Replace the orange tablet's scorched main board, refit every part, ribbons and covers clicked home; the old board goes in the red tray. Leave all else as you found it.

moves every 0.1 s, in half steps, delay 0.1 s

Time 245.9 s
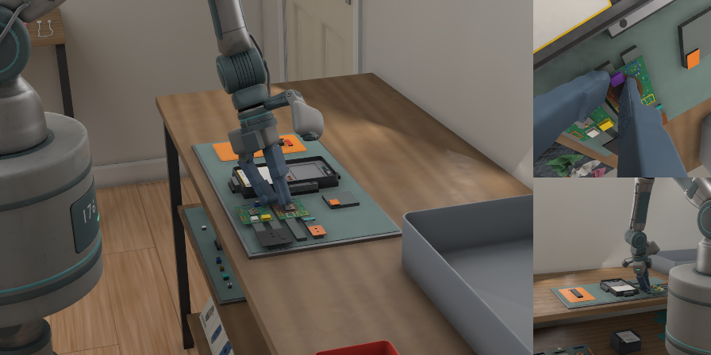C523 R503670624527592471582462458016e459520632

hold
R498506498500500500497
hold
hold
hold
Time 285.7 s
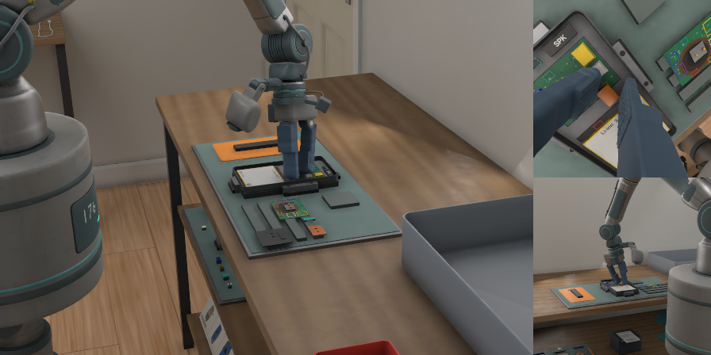C523 R508667648502596471434479427027e460527640

R503498504
R507498507
R505492505500500500495
R504492502500500500500
R500492500
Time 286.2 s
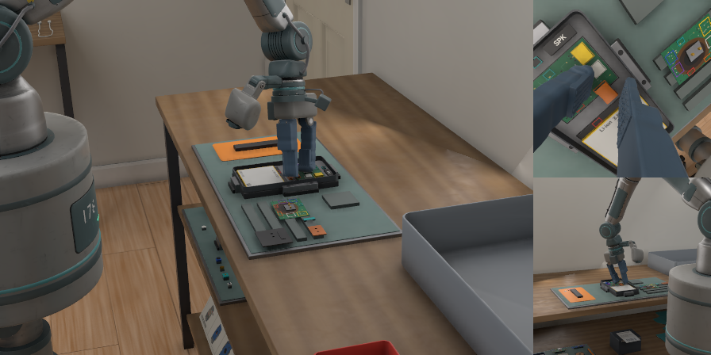C523 R508666649501596471435479427032e460526640

hold
hold
hold
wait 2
R498492498502506500509
R498490500502516500500
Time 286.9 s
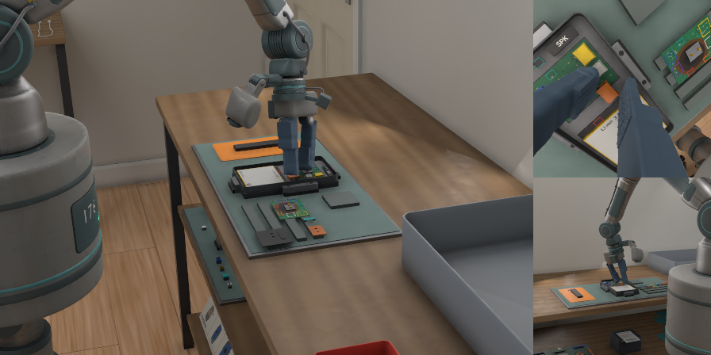C523 R508665649502596471434479427027e459525640

R498490502504530499500
R498496504506542499500
R500496502508554499500
R498498504508564497500
R497496506509566495500
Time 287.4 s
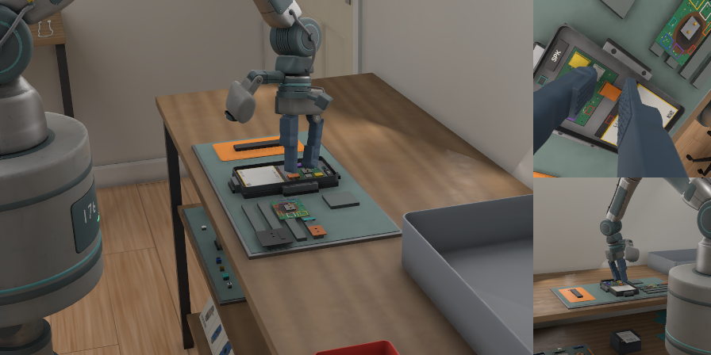C523 R508664650494597476414483451036e461526637

R497496506509566495500
R500498504509566495500
R499498506507566495500
R497498506505566493500
R497496506505566491500
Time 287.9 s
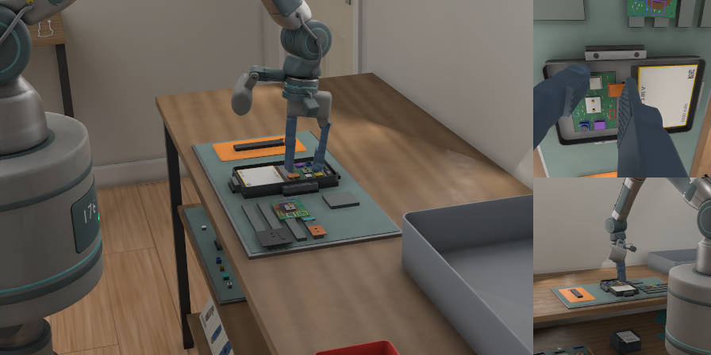C523 R508664651488599490401489511036e463525633

R497496506505566491500
R498498504503566492500
R500498504503566490500
R497498506501566490500
R497496506499564492500
